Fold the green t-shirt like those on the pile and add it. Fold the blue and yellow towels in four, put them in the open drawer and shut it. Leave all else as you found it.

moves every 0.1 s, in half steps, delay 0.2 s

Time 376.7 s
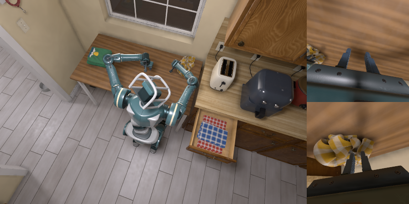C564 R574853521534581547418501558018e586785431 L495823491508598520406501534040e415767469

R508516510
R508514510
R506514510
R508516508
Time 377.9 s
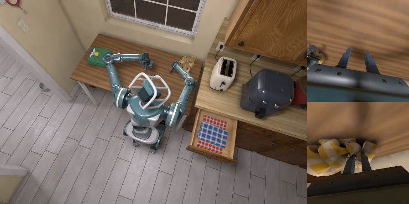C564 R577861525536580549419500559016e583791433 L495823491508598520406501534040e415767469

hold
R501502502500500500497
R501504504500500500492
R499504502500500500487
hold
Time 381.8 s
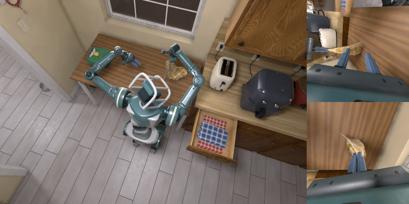C564 R543787487495596526490473596001e590754415 L475794479578559479445580523043e377788444

R475450469497516518500 L491482494492502483500
R475450469497516518500 L493482494494502484500
R477452469496516515500 L493482494493502486500
R477452469498516516500 L491484494492502485500
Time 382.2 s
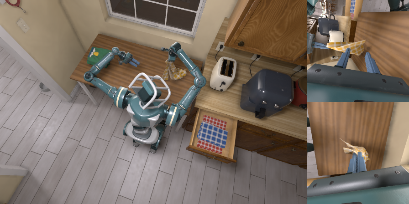C564 R537776480486596526505474597001e590750412 L473790477584548475455587518043e375789442

R477452469498516516500 L489484493492502483500
R477450469498516516500 L491482495492502483500
R475450469497516518500 L491482494492504485500
R477450469497516518500e495478480 L491482494492504485500
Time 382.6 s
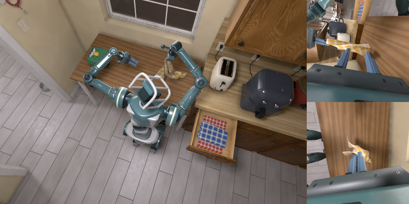C564 R532764473477594527521478595001e589746408 L471786476589535470467594513043e373791439

R479454472496516515500e495478480 L491484494493502486500
R486470482497510510500 L495490497496500491500
hold
hold
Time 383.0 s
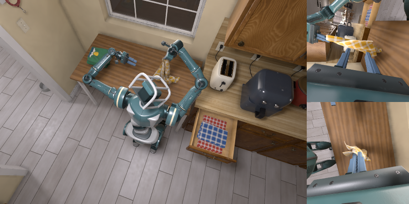C564 R527755467470591527533483593001e589742405 L469782474591525468476597509043e372791437

L500500500
hold
hold
hold
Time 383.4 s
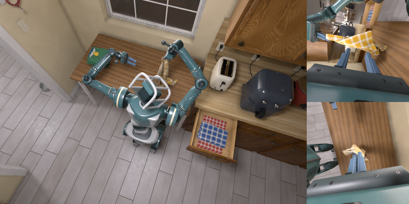C564 R527755467470591527533483593001e589743405 L469783474591525467476597509043e372792437

hold
hold
hold
hold
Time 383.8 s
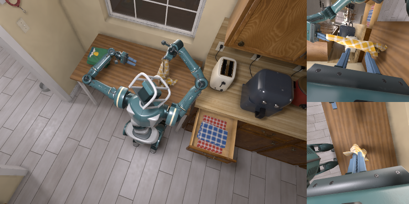C564 R528755467470591527533483593001e589743405 L469783475591525468476597509043e372792437

hold
hold
hold
hold
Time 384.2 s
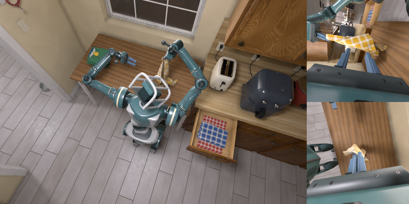C564 R528755467470591527533483593001e589743405 L469783475591525468476597509043e372792437

hold
hold
hold
hold
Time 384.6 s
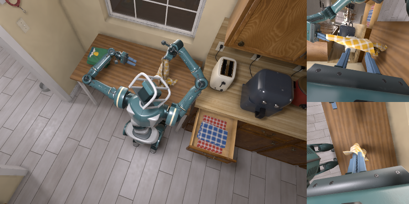C564 R528755467470591527533483593001e589743405 L469783475591525468476597509043e372792437

hold
hold
hold
hold
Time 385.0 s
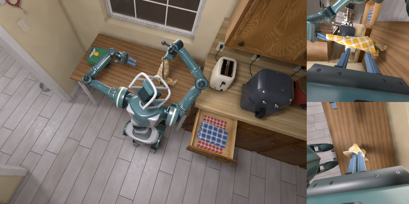C564 R528755467470591527533483593001e589743405 L469783475591525468476597509043e372792437

hold
hold
hold
hold
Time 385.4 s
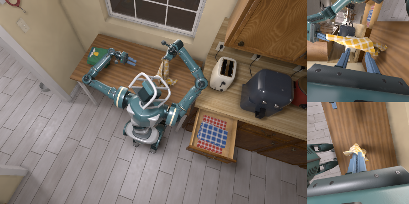C564 R528755467470591527533483593001e589743405 L469783475591525468476597509043e372792437

hold
hold
hold
hold
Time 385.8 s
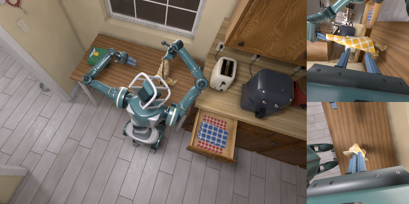C564 R528755467470591527533483593001e589743405 L469783475591525468476597509043e372792437

hold
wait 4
R500500506500504500500 L507492498510498503500
R501500513498508501500 L512484495522496504497
R502500515497510503500 L516480494526494505500
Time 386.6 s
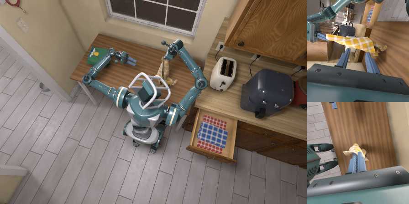C564 R528755468470591528535483592001e588742405 L470781474591528470475596513043e372791437

R502500515497510503500 L516482496526494505500
R502500515499510504500 L516482496526494505500
R502500515498510501500 L514480495526494505500
R502500515498510501500 L514480493526494505500
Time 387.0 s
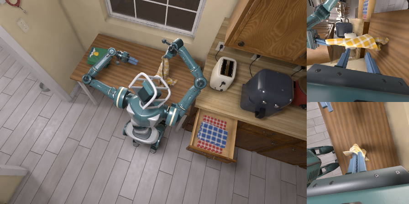C564 R528755471470591528541486590001e587742406 L473778473591535479471591529040e372790438

R500500515497510503500 L514480495526494505497
R502500515497508503500 L514480495526494505500
R502500515497508503500 L514480495526494505500
R502500515498510501500 L514480495526494505500
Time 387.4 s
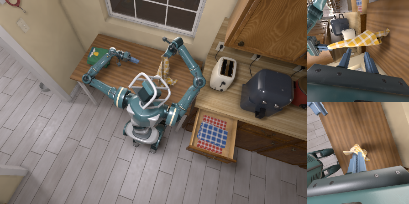C564 R528755474470591528547489587001e585742408 L476773472590541490467583544037e373788439

R500500515499510502500 L516480496526494505500
R501498511499508502500 L523480498526494505500e510480511
R502498509499506502500 L529482499525494507497e513472514
R502500507498504501500 L533482501525496507500
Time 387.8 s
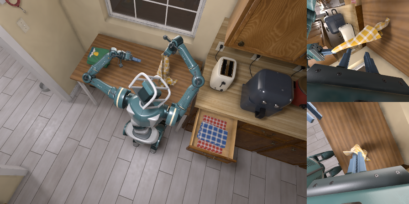C564 R529755477471591529553490584001e584742409 L480769471589545503462572558037e374786440

R500500506498504501500 L532482502526494505500
R500500506499504502500 L532482502526494503500
R500500506499504502500 L533482501526494505500
R502500507499504502500 L532482502526494505500
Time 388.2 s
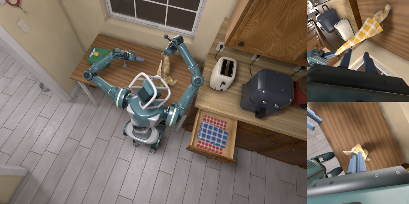C564 R529755479471591529555492583001e583742410 L487765471587547515456558569034e378780444

R500500508498504501500 L532480502526494505497
R500500506498504501500 L532482502526494505500
R500500506499504502500 L533482501526494505500
R502500507499506502500 L533482501526494505500
